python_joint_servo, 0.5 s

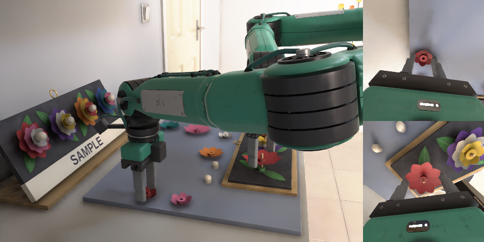R joints 86 -3 -97 95 -95 84 -59, 433 159 67, -1 0 -100, -38 -93 0, 80. L joints 82 46 -94 83 85 -80 33, 664 322 30, -1 1 -100, -8 -100 -1, 41. Torso joints 591. Base. Camera 390 943 418, 28 -90 -33, -96 -29 -2
right.servo_j([1.495, -0.054, -1.688, 1.662, -1.654, 1.465, -1.027])
right.gripper.move(0.080)
left.servo_j([1.428, 0.801, -1.634, 1.442, 1.485, -1.404, 0.571])
left.gripper.move(0.041)
torso.move(0.591)
base.move(0.000, 0.000, 0.000)

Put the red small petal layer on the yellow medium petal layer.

right.servo_j([1.478, -0.053, -1.703, 1.657, -1.672, 1.448, -1.026])
right.gripper.move(0.079)
left.gripper.move(0.037)
